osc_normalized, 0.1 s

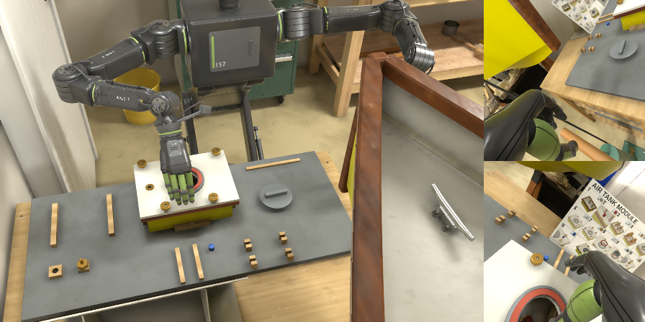R 497 -233 156, 1 4 -100, 100 0 1, 96, tips 16 -12 123, 21 106 124, 4 106 126, -13 106 122, -28 104 103. L 475 377 192, 1 -1 -100, -80 60 -1, 22, tips 15 -21 124, 15 -73 125, 7 -43 74, -10 -40 66, -21 -39 60. Base. Camera 1373 -308 1095, -69 18 -70, 25 97 1

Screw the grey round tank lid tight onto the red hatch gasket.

[0.000, 0.051, 0.013, -0.005, -0.004, 0.000, -0.67, -0.003, 0.050, 0.002, 0.000, -0.039, 0.004, -0.001, -0.036, -0.002, 0.001, -0.037, -0.002, 0.000, -0.035, 0.016, -0.001, -0.002, 0.001, 0.000, 0.000, 0.000, 0.54, 0.000, 0.000, 0.000, 0.000, 0.000, 0.000, 0.000, 0.000, 0.000, 0.000, 0.000, 0.000, 0.000, 0.000, 0.000, 0.000, 0.000, 0.000]
